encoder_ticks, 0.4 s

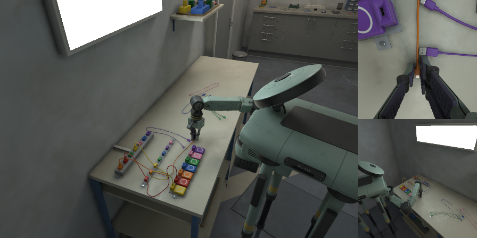R joints 77 100 -75 124 -74 97 -46, 597 -89 878, 0 0 -100, 100 9 0, 10. Torso joints 585. Base. Camera -64 833 1810, 53 -62 -57, -76 -65 -1
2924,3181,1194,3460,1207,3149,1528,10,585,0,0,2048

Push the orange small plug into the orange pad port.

2920,3199,1224,3444,1238,3166,1527,8,585,0,0,2048
